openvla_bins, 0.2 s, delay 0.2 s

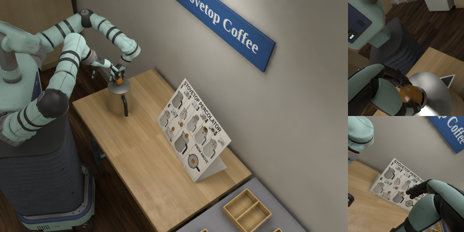R -286 -165 1344, -7 63 77, 99 -6 14, 81, tips 13 -10 103, 18 89 104, 3 90 105. L -285 -185 1656, 5 57 82, 87 -44 25, 29, tips 12 -18 104, 20 -59 105, 6 -59 105. Base. Camera 1390, 7 -63 -77

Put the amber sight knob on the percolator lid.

128 128 128 128 128 128 255 128 128 128 128 128 128 128 128 128 128 128 128 128 128 128 92 126 143 132 129 121 129 128 121 129 128 128 128
